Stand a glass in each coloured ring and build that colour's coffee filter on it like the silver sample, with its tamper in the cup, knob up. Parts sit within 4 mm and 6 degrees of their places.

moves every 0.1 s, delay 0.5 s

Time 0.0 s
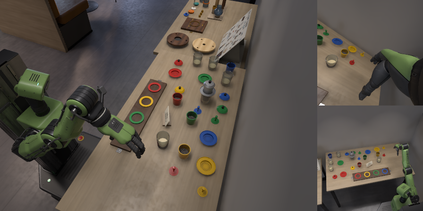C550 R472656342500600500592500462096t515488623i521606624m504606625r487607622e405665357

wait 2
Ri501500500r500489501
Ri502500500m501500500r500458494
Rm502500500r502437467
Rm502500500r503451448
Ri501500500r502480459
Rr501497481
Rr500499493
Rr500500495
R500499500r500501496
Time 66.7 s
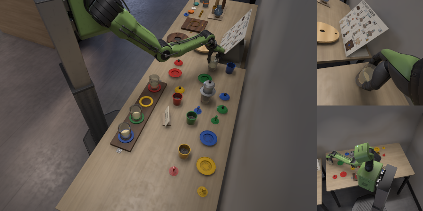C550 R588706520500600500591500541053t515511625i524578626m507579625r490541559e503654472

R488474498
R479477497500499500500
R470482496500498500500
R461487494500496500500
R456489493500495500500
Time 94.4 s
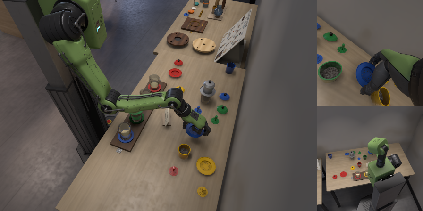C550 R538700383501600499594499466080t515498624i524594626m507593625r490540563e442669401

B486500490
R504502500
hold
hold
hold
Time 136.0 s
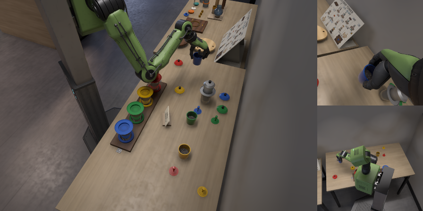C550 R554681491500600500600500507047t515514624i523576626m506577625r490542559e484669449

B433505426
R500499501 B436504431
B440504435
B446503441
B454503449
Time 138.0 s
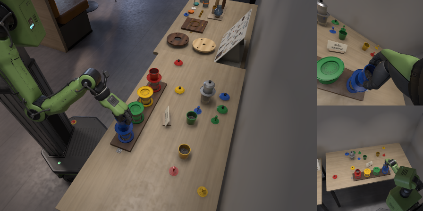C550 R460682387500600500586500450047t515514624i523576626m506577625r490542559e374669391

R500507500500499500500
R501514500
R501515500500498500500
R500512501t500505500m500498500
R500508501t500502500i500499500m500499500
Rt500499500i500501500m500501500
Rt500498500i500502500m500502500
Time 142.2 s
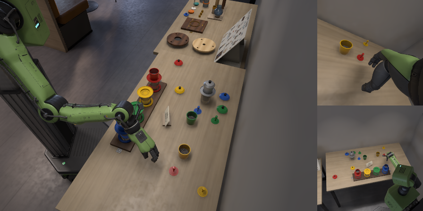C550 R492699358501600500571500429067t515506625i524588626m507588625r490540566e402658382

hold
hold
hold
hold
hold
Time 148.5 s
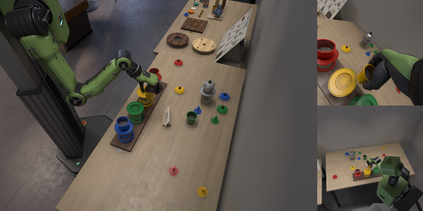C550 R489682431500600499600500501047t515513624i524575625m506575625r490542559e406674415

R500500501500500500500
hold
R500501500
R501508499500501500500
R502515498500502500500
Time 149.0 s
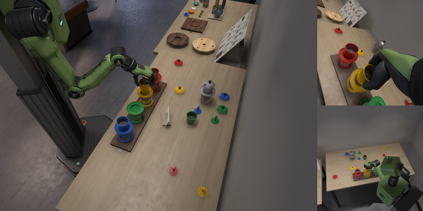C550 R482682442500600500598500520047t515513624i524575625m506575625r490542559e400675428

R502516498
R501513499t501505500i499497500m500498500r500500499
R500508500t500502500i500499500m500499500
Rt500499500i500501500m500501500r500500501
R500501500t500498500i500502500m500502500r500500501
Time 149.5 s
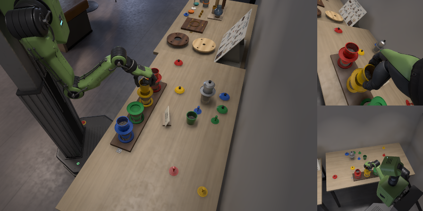C550 R483684442500600500598500519047t515513624i524575625m506575625r490542559e399675428

Rt500497500i500503500m500504500
Rt500496500i500504500m500505500
Ri500507500m500507500r500499503
Rt500499500r500499505
R500498500t500499500i500505500m500504500r500499505
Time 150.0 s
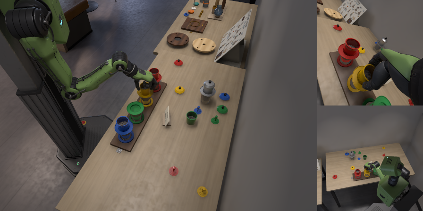C550 R483689442500600500598500519049t515512624i524576626m506576625r490542559e396675427

R500490500t500498500i500505500m500504500
R501480500r500500502
R504473498500501500500
R510473495500503500500
R520483490500506500500
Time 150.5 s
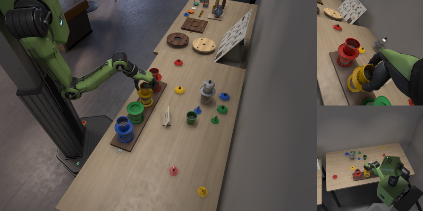C550 R483689442500600500598500519061t515508624i524584626m507584625r490540563e396675427

R527494486500508500500
R528501485500508500500
R526503487500507500500
R524506488500507500500
R524510487500506500500
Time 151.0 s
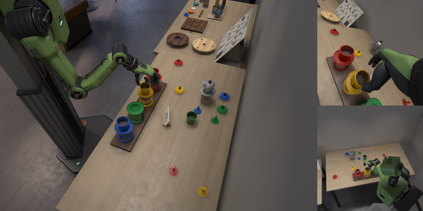C550 R486678440500600500599500515066t515506624i524588626m507587625r490540566e404674427

R530515484500507500500
R538519480500508499500
R542521478500508499500
R542521477500508500500
R542521477500507500500
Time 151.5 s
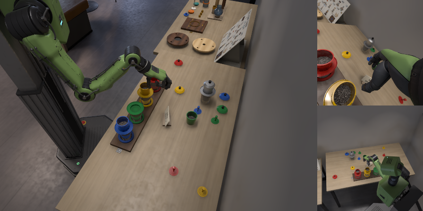C550 R500680433500600500600500502067t515506624i524588626m507587625r490540566e415671420

R542521477500506499500
R541521478500505499500
R539519478499504499500
R531515483
R521510489500501499500
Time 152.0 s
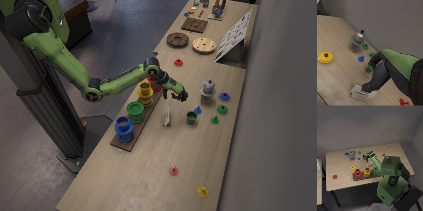C550 R521690423499600500599501487067t515506624i524588626m507587625r490540566e427666415

R510505494500501499500
hold
hold
hold
R500509500
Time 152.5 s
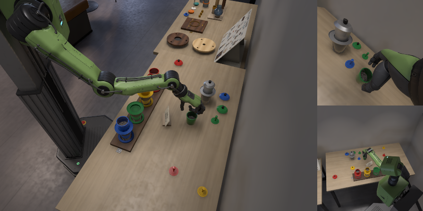C550 R540700413499600500598501480067t515506624i524588626m507587625r490540566e442655413

R500517500500499500500
R500521500
R500520500500499500500t500505500i499496500m500496500
R500516501m500495500
R500510501t500505500i500496500m500495500
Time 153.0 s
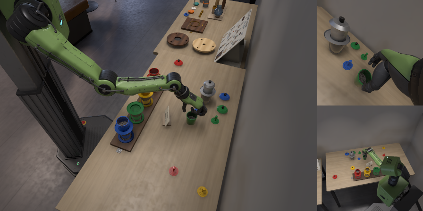C550 R542701412500600500598500479067t515506624i524588626m507587625r490540566e445653413

R500505500t500505500i500495500m500495500
Rm500495500
Rt500504500i500495500m500495500
Rt500504500i500495500m500495500
Rt500499500i500495500m500499500
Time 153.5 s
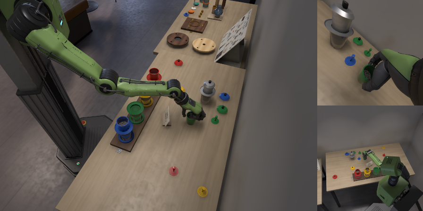C550 R542711412500600500598500481059t515510624i523584626m507583625r490540566e445652414

Ri500495500
Rt500504500i500499500m500498500
Rt500509499i500499499m500496499r500500497
hold
Ri500497499m500496499r500500497
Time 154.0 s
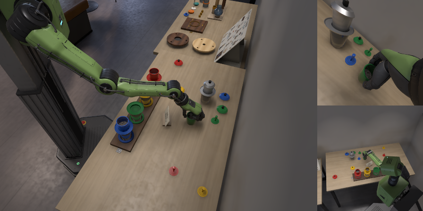C550 R542712411500600500598500481048t515514625i524578626m506577626r490540566e445652414

R500498501r500500497
R500489501
R498478501i499497500r500500497
R493466502500501500500
R487460504500501500500
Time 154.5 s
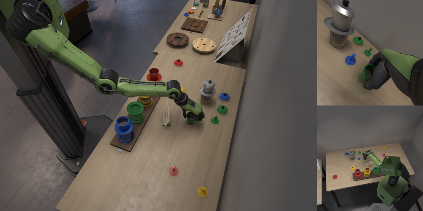C550 R542712411500600500598500481047t515515624i524577625m507577625r490540563e445652414

R475465507t501507500r500501499
R464476511
R456487514500498500500
R455494515500497500500
R462498512500497501500
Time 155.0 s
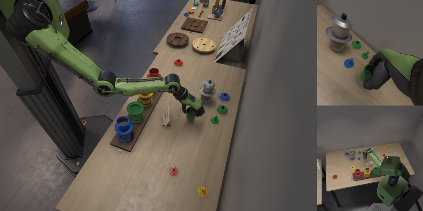C550 R540701412500600500598500480047t515515624i524577625m507577625r490540559e443654413

R474500509
R487501506
hold
hold
hold
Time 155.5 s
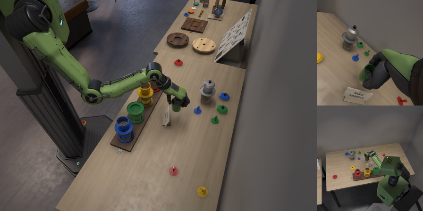C550 R520691418501600500598499482047t516515625i524577625m507577625r490541558e428665411

hold
hold
R501500500500500500500
hold
hold
R500499501
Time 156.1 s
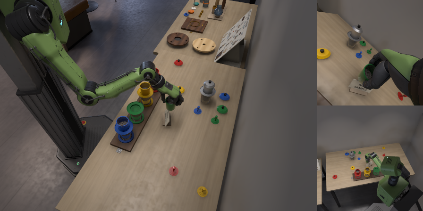C550 R515691420500600500599500484047t516515625i524577625m507577625r490541558e422668411

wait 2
R500500500 B496500495
B484500481
B471501466
R495497498 B467501460
B475501470
hold
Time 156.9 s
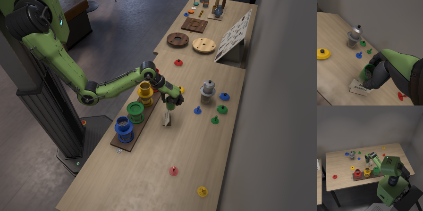C550 R515691420500600500599500484047t516515625i524577625m507577625r490541558e423667411

R507503503
hold
hold
Rt499507499i500497500r500501500
hold
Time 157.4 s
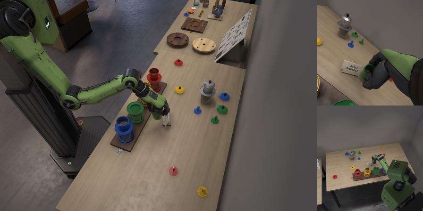C550 R496690403500600500597500474047t516515625i523577625m507577625r490541558e405667405

hold
hold
hold
hold
R493491503
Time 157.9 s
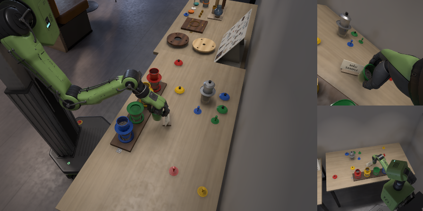C550 R498691404500600500597500474047t515515625i524577625m507577625r490542558e405667405

R486483506500499500500
R474479511500498500500
R463480516500497500500
R456487519500495500500t501507499
R455495519500494501500
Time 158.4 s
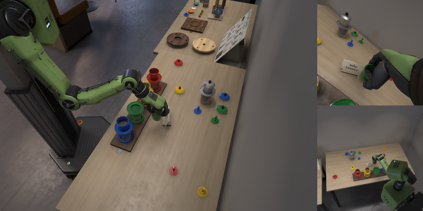C550 R498691404500600500597500474047t515515624i524577625m507577625r490542558e405667405

R464500516500494501500
R475501512500496501500
R488501506
R496500503500499500500
R500500501
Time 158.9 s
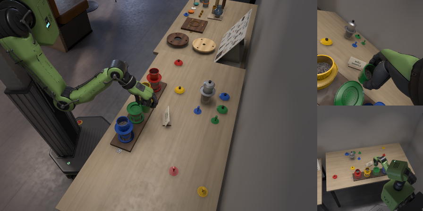C550 R482682410501600500598499479047t515515624i524577625m507577625r490542558e396671406

R500500501500500501500
R500500500
hold
R500502500
R501508500
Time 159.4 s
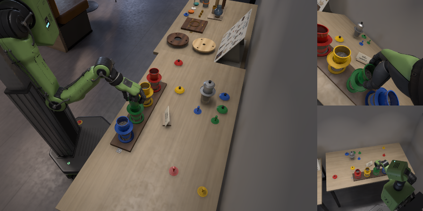C550 R471682415500600500599500485047t515515624i524577625m507577625r490542558e386674409

R501514500500499499500
R500515500
R499513500t501505500i500498500m500497500
R500507500t500502500i500499500m500499500
R500503500t500499500i500501500m500501500
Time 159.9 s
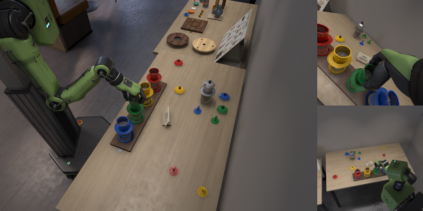C550 R471682415499600500599501485047t515515624i524577625m507577625r490542558e386674409

Rt500498500i500502500m500502500
Rt500497500i500504500m500503500
Rt500496500i500505500m500504500
Ri500505500m500505500r500499503
Rr500499505
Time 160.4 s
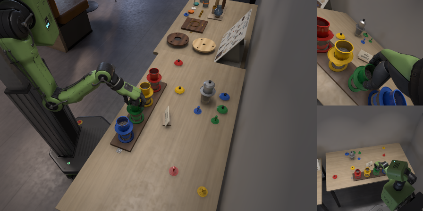C550 R471689415500600500599500486048t515514624i524577626m507577626r490542558e382675409

R501498500t500498500i500503500m500504500r500499505
R500490500t500496500i500504500m500504500r500499504
R501481500500501500500r500499503
R505475500
R512474499500501501500t500505500i500496500m500495500
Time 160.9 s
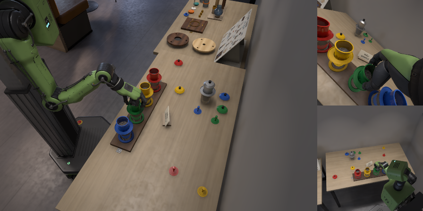C550 R471689415500600500599500486058t515510624i524583626m507582626r490542559e382675409

R525482498t500512500i500489500m500488500
R535493498t500512500i500489500m500488500
R537500498t500511500i500488500m500487500
R534503498t500510500i500487500m500488500
R528507498t500509500i500494500m500494500
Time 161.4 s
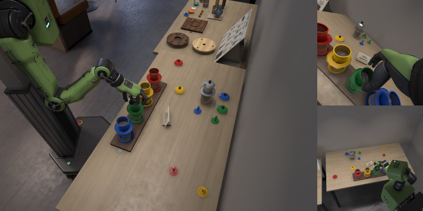C550 R472682415501600500599500485066t515506624i524587626m507587626r490540566e387674409

R522513498t500505500i500494500m500495500
R523521498500499499500t500503499i499496499m500496499
R528528498t500502500i500497500m500498500
R531532498500499499500t500503499i500498499m500498499
R531532498t500506499i500497499m499497499r500500497
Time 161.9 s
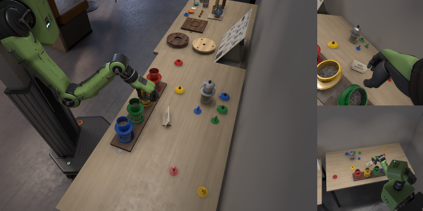C550 R488678414499600500599501484033t515522625i524570626m507569626r490540566e403669410

R524526498t500501500i500501500m500501500r500500501
R516518498500499500500i500502501r500500501
R508508499
R503502500500500499500
hold
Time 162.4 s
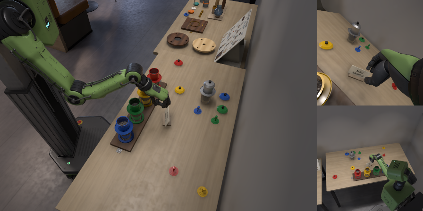C550 R503690413500600500599500486021t515528624i524564625m507564625r490540566e410666411

hold
B501500500
B508500500
B520500500
B535500497
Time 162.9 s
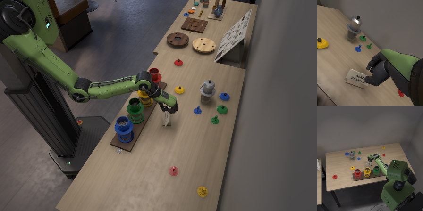C550 R511698412500600500599500487020t515530624i524565626m507565625r490540566e415663412

B547499494
B556499494
B559499496
B560499498
B556499498
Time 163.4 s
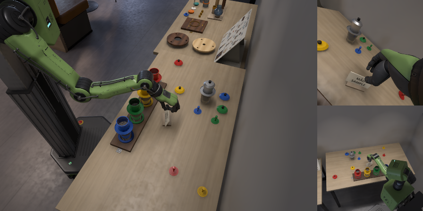C550 R514698414501600500599499488020t515530624i524565626m507565625r490540566e419663413

B549499499
B538499499
B524499500
B510499501
hold
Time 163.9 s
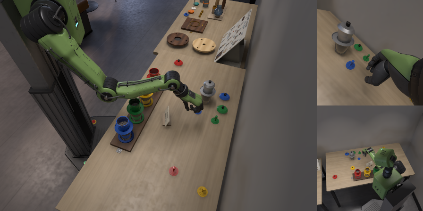C550 R544698414500600500599500487020t515530624i524565626m507565625r490540566e447663413

hold
hold
hold
R501501500
hold
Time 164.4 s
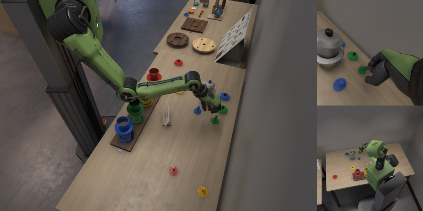C550 R562699413500600500599500486020t515530624i524565626m507565625r490540566e465663413

hold
hold
hold
R507503499 B500500500
R515506499
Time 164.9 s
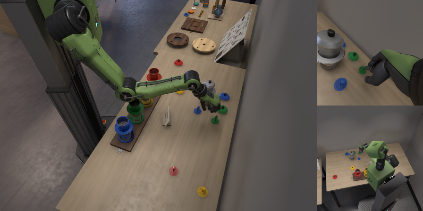C550 R561699414500600500599500486020t515530624i524565626m507565625r490540566e465663413

R522509498
R526512498
R524510498
R517507498
R508503499
